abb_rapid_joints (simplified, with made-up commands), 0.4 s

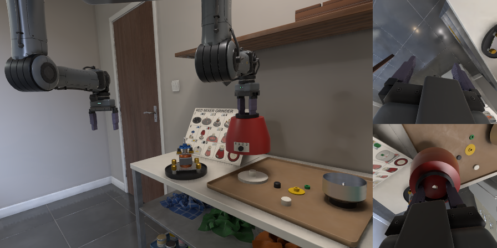R joints -11 -5 23 113 0 -101 38, 335 -378 269, 1 -1 -100, -88 -47 0, 55. L joints -8 3 -7 104 16 -96 -17, 380 234 231, 0 0 -100, -15 -99 0, 94. Torso joints 753. Base. Camera -559 -178 365, 99 5 -14, 5 -100 -5
T_ROB_R: MoveAbsJ [-10.9,-4.6,23.4,113.0,0.2,-100.7,38.1], v10, fine, tool0;
T_ROB_R: g_MoveTo 54.8;
T_ROB_L: MoveAbsJ [-8.3,2.5,-6.8,103.9,15.7,-95.8,-17.3], v10, fine, tool0;
T_ROB_L: g_MoveTo 94.0;
Set_torso [753.0];
Set_base [0.0,0.0,0.0];

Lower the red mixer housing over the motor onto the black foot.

T_ROB_R: MoveAbsJ [-15.0,-3.4,9.5,122.6,-2.8,-106.8,43.4], v300, fine, tool0;
T_ROB_R: g_MoveTo 63.7;
T_ROB_L: MoveAbsJ [-8.3,2.5,-6.8,104.0,15.7,-95.7,-17.3], v10, fine, tool0;
